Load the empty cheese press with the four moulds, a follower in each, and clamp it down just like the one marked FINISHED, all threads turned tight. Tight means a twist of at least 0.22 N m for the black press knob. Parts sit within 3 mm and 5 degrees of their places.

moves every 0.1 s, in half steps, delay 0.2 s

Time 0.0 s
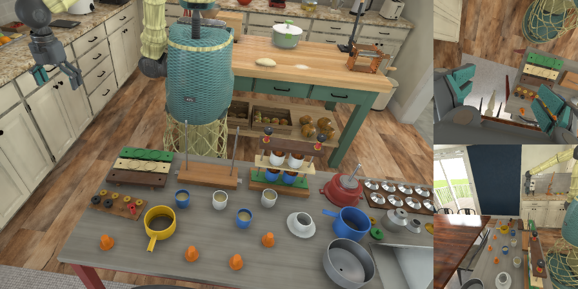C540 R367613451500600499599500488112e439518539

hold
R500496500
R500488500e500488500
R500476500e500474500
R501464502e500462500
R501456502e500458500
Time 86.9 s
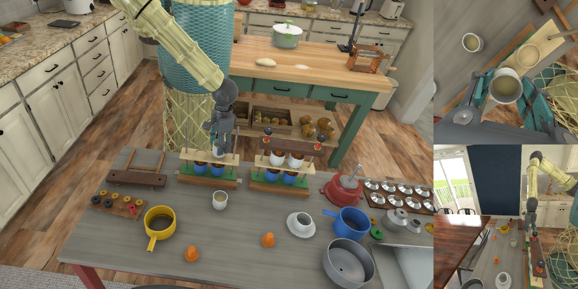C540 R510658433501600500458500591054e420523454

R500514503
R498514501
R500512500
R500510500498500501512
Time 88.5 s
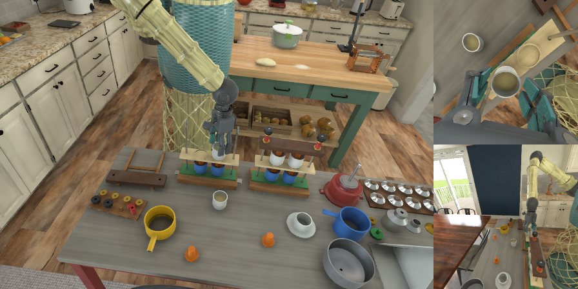C540 R510655433500600500458500591066e418522456

R540478418500488500500e520532477
R547498410500486500474e532544470
R554516410500486500500e546556464
R558528409498484501500e556564461
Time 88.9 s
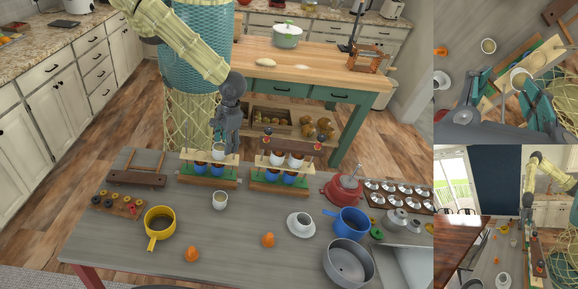C540 R517647419500600500451500587066e421528451

R561540409497482500500e562572462
R561548409499482498500e564578465
R561554412499482498500e568584467
R562556414497482500500e572588472
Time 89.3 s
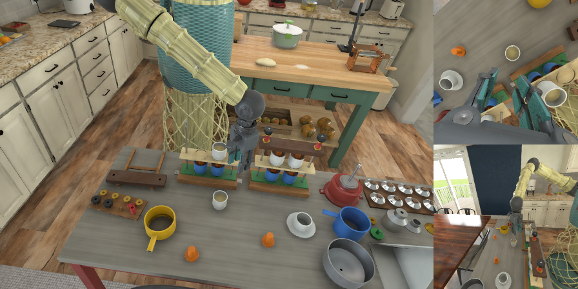C540 R529654399500600501441499581040e434543443

R563558415497482500500e574592478
R563560418497484500500e579596484
R560560420497486500500
R556558426496486498500
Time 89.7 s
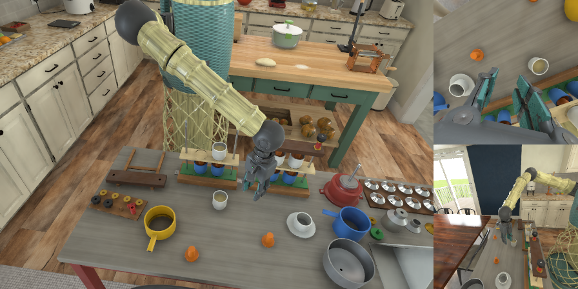C540 R542665381500600501431499572040e450563438

R548550437496490498500
R537538450497492500500
R524526469
R515516483
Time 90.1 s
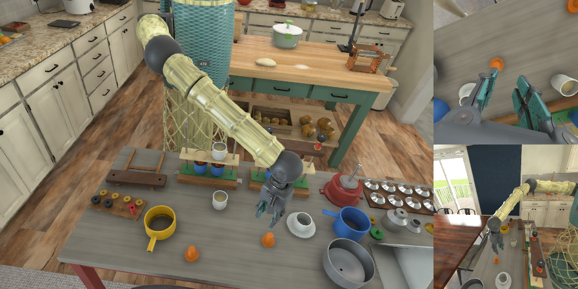C540 R553676366500600501425499566040e467582438

R507508492
hold
hold
hold
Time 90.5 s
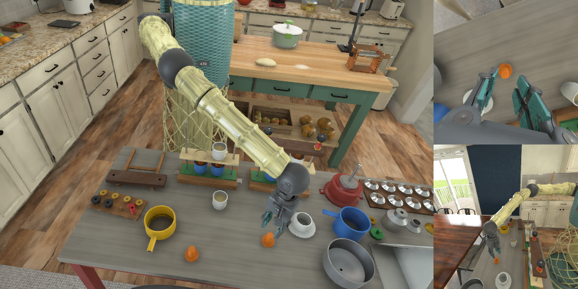C540 R555679362500600501424499565040e470586439

hold
R502510499
R502522499
R502540499
R502552499
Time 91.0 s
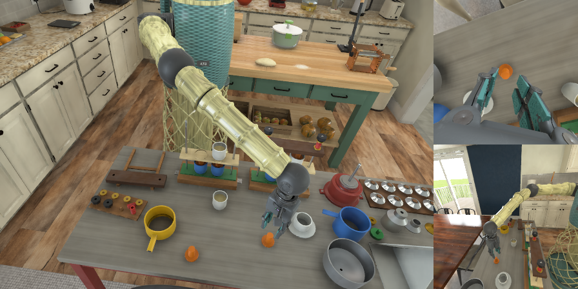C540 R556681362500600500424500565040e471588439

R501554502
R501546502
R500530500e500526500
R500520500
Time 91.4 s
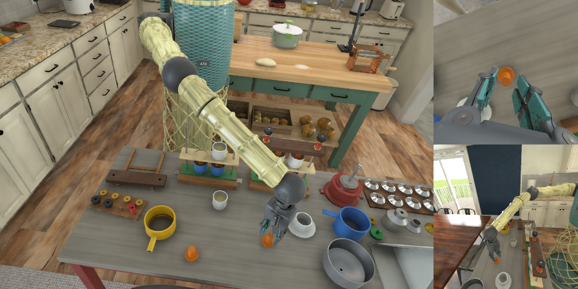C540 R556691362500600500424500565040e473595440

R499510498
hold
hold
hold
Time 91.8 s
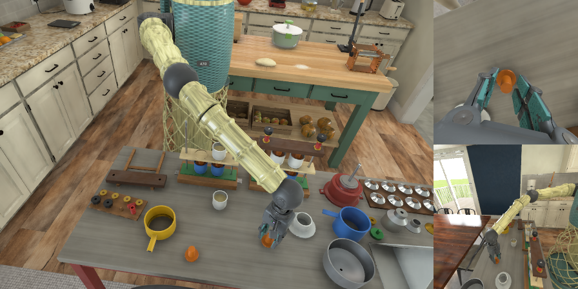C540 R556695362500600500424500565040e473598440

hold
hold
R501498502500500500474
hold
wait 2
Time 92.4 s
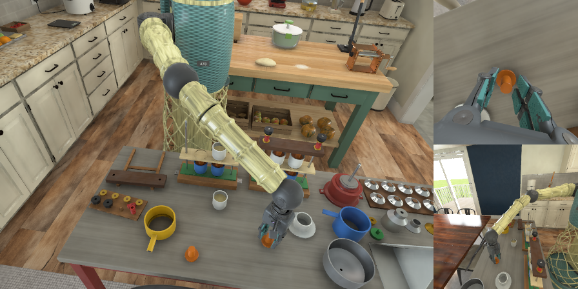C540 R556695362500600500424500565030e473597440

hold
hold
R500494500
R500480500
R497454502500502500500
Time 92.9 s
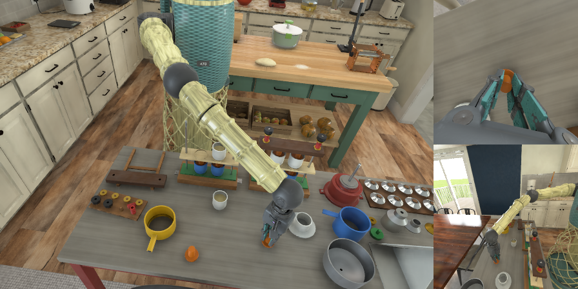C540 R556695362500600500424500565018e473597440

R493426508500506500500
R484406522500508500500
R475400540500510500500e437398491
R462404552502512499500
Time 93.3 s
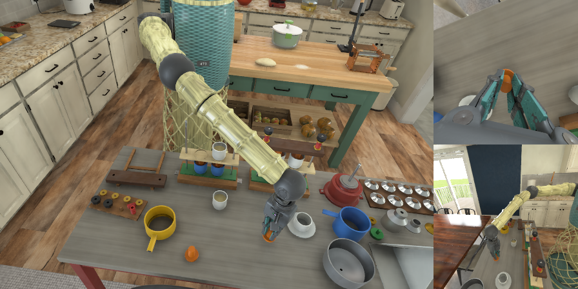C540 R554681364500600499426500567018e468584439

R455414566503514500500
R447426575503516500500
R443438583503516500500
R439446588503516500500e420412517
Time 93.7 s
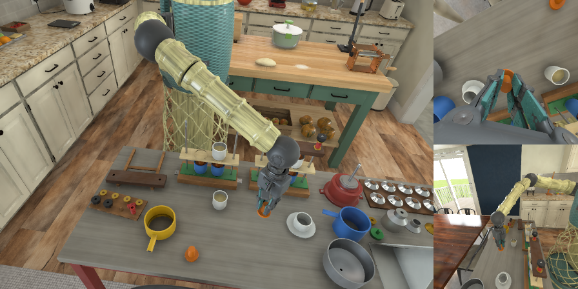C540 R545663377500600499434501575018e452560439

R435454589503516500500e420420522
R433458590503516500500e424424526
R433460590503516500500e429426530
R435462592501516502500e433428535
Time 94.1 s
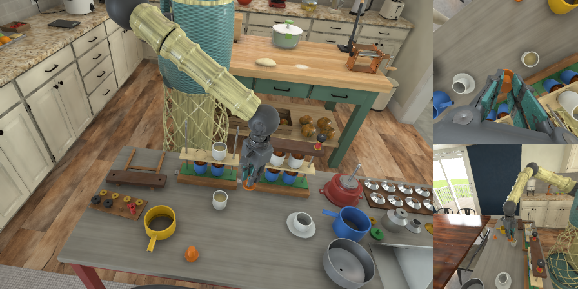C540 R531653396501600499443501582018e434541444

R433466593502516503500e437434537
R439476594504514502500
R446486590503512500500
R457498585503510500500
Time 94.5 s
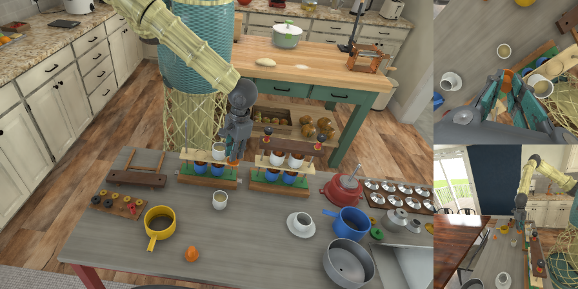C540 R518646416500600499453501588018e421527452

R467502571501508502500e474472523
R478504553e485484514
R487504533
R495502517503502500500
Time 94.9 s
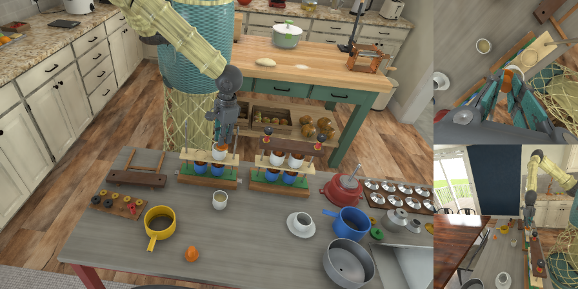C540 R510645431500600499458501591018e415519458

R498502507
hold
hold
hold
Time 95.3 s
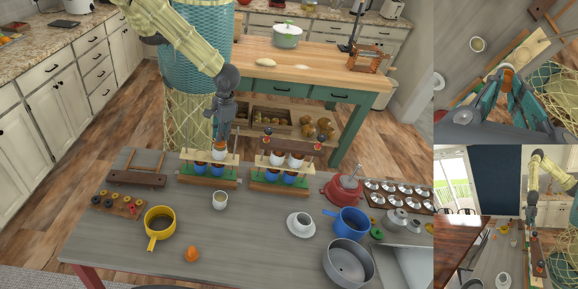C540 R509646433500600500458500591018e415519458

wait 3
R501508502
R504520502
R504528502
R501530502
R501524502
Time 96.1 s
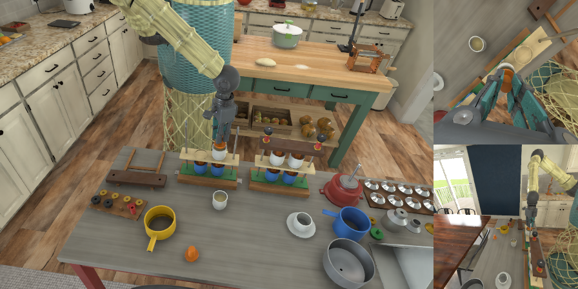C540 R510648433500600500458500591018e416519457

R500518500499500498513
R500510500
hold
hold
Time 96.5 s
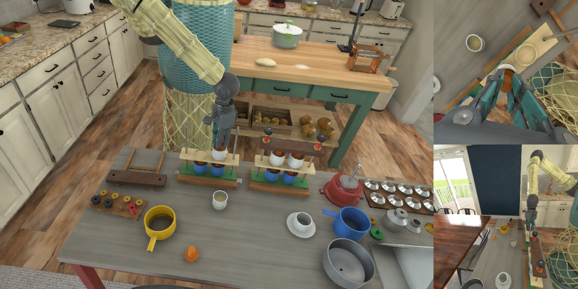C540 R510654433500600500459500591023e418521456

hold
hold
R500482500
R500464497500498500500
R501446482500492500500e473492508
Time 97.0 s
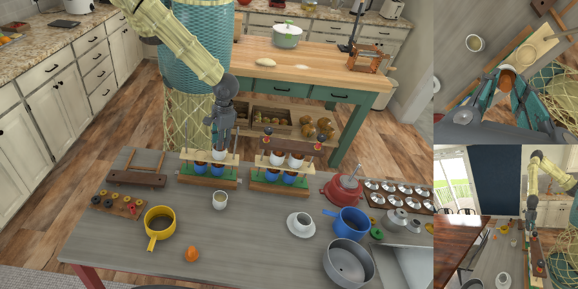C540 R510654433501600500458500591031e418521456

R502442460498482501500e469506499
R505472425500470500500
R508516400501462502540
R510552393501456502500
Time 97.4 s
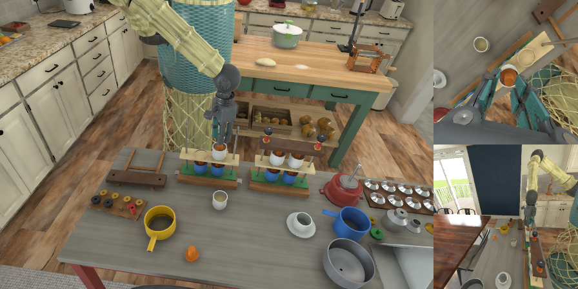C540 R510644429500600499453501588031e413520457

R512572402500452500500e515588448
R510590421499452498500e516594449
R506602439497456500500e518590455
R505600461497464500500
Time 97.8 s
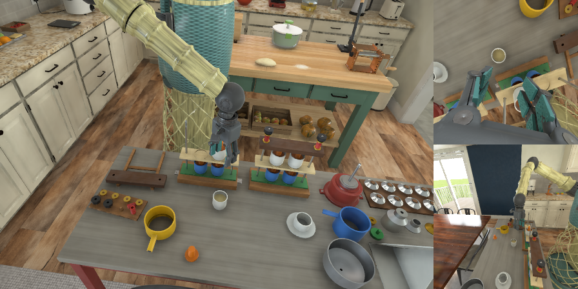C540 R512654406500600501425499566072e416541445

R505586481497472500500
R503558495497482500500
R500534500497490500500
R500516500
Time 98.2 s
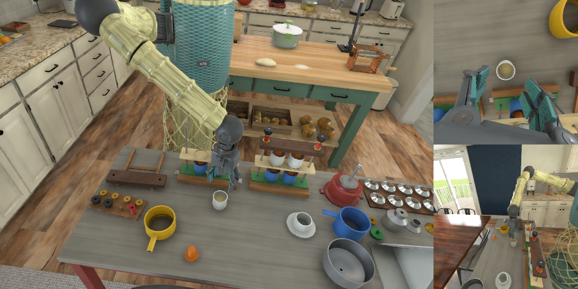C540 R513673399500600501411499545071e419553439

hold
hold
hold
hold
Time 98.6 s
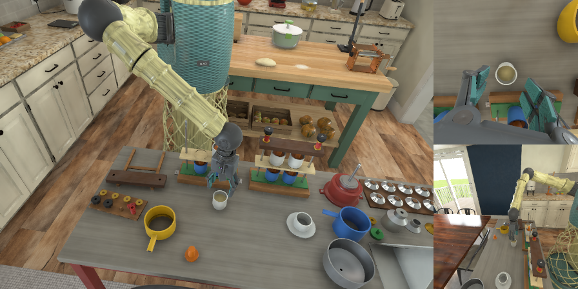C540 R513676398500600500410500543072e420554439

R500514500
R498528501e499522493
R498548501
R498560501
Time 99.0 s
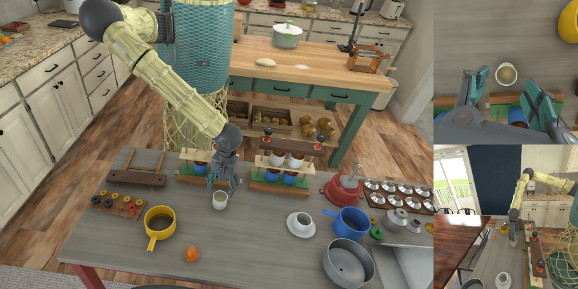C540 R513679399500600500410500543071e420556438

R500560500
R501552502
R501536502
R501524502
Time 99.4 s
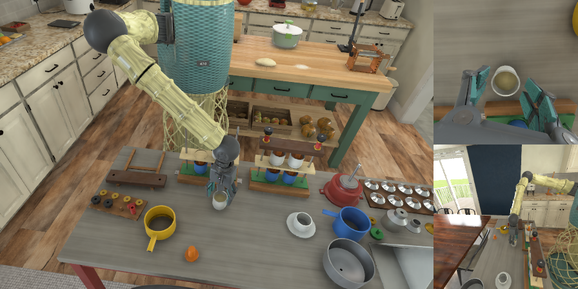C540 R513691398500600500410500543072e423563436

R498512501
R500504500
hold
hold
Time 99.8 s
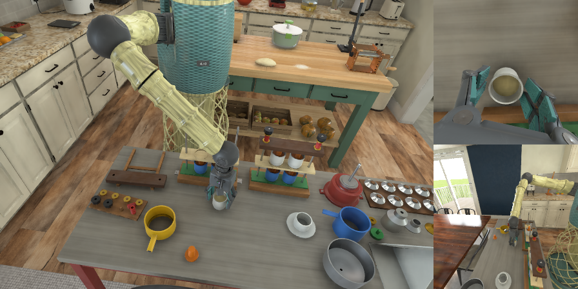C540 R513695399500600500410500543071e424565435

R500500500500500500478
hold
hold
hold
R501496502
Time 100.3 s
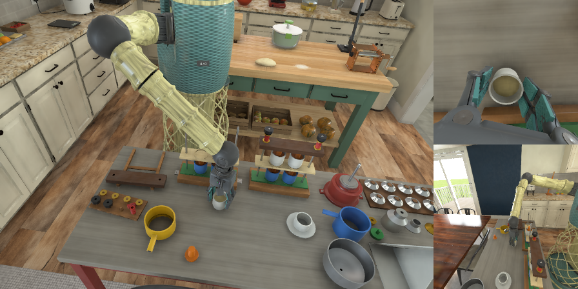C540 R513695399500600500410500543053e424565435

R500484500e488496501
R498466501
R494438502500506500500
R492412506500512500500
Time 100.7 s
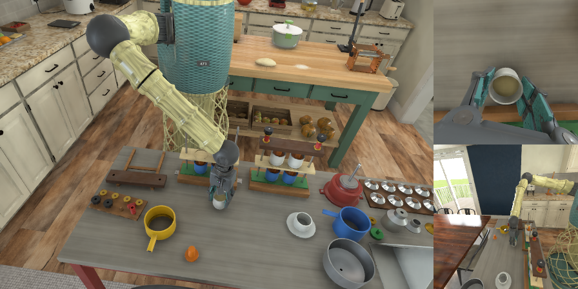C540 R512692399500600500410500543053e423563436

R480394513502526499500e461430525
R466392522500538500500e449424532
R447404536501546502500
R437420552503550500500
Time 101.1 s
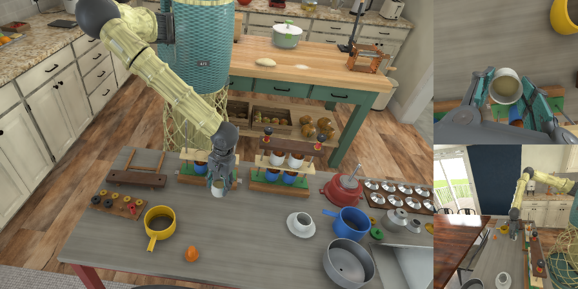C540 R508671401500600499419501558053e415549441

R441440574503550500500
R451460589501546502500e459430545
R469480593501538502500
R484492586503530500500
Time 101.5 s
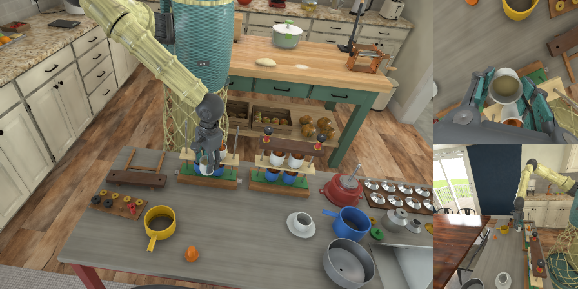C540 R496658416501600499444501583053e404532451

R490502574503520500500
R491506563501510502500e501480514
R489506544e496490508
R490506526
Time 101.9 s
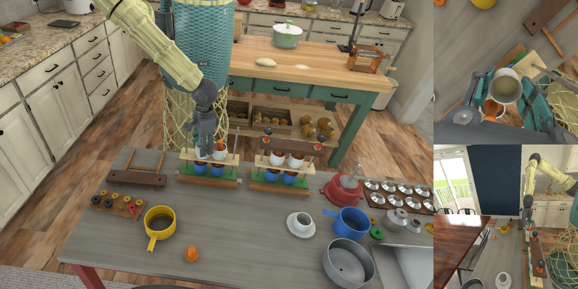C540 R493658432500600499458501591053e403523457

R496504511
hold
hold
R500498500
